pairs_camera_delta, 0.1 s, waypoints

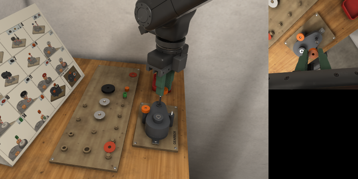R 81 -3 620, -3 79 61, 69 -43 59, 24. Camera 498, 2 -79 -61

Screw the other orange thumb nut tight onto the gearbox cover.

position x=+11 y=+9 z=-2 rotation rx=+0.1 ry=-4.0 rz=-3.2 grip=-24
